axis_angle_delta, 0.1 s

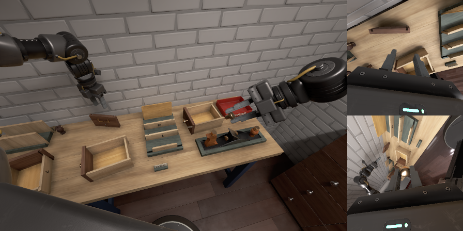R 452 -102 1252, 0 71 -71, -49 -61 -62, 24. L 547 487 1092, -1 0 -100, -14 -99 0, 45. Base. Camera 128 17 1573, 66 14 -74, 21 -98 0

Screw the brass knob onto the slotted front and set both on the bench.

right position: 0.0 0.0 0.0; gripper: 0.0
left position: 0.9 2.1 -2.8; rotation: 0.00 -0.02 -1.00 26.2
